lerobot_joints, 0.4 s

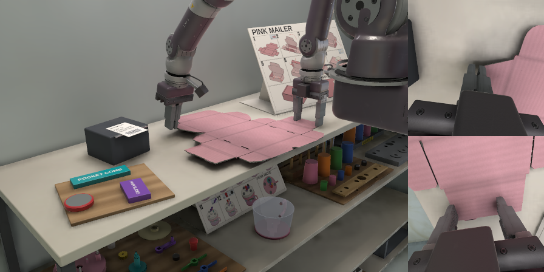R joints 1 44 30 95 0 11 -91, 419 -193 15, 0 0 -100, 100 1 0, 66. L joints -4 70 9 54 -7 35 10, 635 163 38, 20 6 -98, 1 -100 -6, 5. Torso joints 799. Base. Camera -221 797 404, 70 -62 -36, -67 -74 -3
{"right_j1.pos": 0.9, "right_j2.pos": 43.9, "right_j3.pos": 29.9, "right_j4.pos": 95.3, "right_j5.pos": 0.2, "right_j6.pos": 10.8, "right_j7.pos": -91.4, "right_grip.pos": 70, "left_j1.pos": -4.4, "left_j2.pos": 70.4, "left_j3.pos": 9.3, "left_j4.pos": 54.1, "left_j5.pos": -7.4, "left_j6.pos": 35.2, "left_j7.pos": 10.0, "left_grip.pos": 5, "t1.pos": 798.7, "forward.pos": 0.0, "left.pos": 0.0, "turn_left.pos": 0.0}

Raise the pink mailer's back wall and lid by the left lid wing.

{"right_j1.pos": 0.9, "right_j2.pos": 45.3, "right_j3.pos": 30.3, "right_j4.pos": 94.4, "right_j5.pos": 0.9, "right_j6.pos": 9.8, "right_j7.pos": -92.1, "right_grip.pos": 70, "left_j1.pos": -4.8, "left_j2.pos": 68.1, "left_j3.pos": 9.3, "left_j4.pos": 55.5, "left_j5.pos": 1.1, "left_j6.pos": 35.8, "left_j7.pos": 4.5, "left_grip.pos": 8, "t1.pos": 797.6, "forward.pos": -0.1, "left.pos": 0.0, "turn_left.pos": 0.0}
